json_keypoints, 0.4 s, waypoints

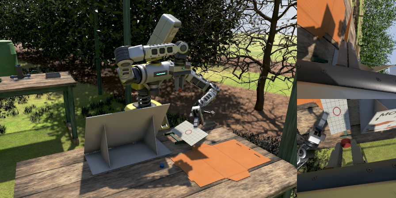R 400 -120 327, 0 0 -100, -14 -99 0, 20. L 466 -40 105, 56 -79 -25, -8 -35 93, 1. Base. Camera 1207 -958 647, -75 58 -32, 62 79 1
{"right": {"points": [399.9, -120.2, 447.3, 402.8, -100.0, 327.4, 397.1, -140.0, 327.3]}, "left": {"points": [399.0, 54.9, 135.2, 465.1, -43.5, 114.3, 466.7, -36.2, 95.1]}, "base": [0.0, 0.0, 0.000]}

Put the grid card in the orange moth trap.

{"right": {"points": [400.0, -120.4, 447.5, 402.7, -101.0, 327.6, 397.3, -139.1, 327.5]}, "left": {"points": [551.9, 57.0, 126.5, 618.5, -40.2, 101.8, 620.1, -32.4, 83.4]}}
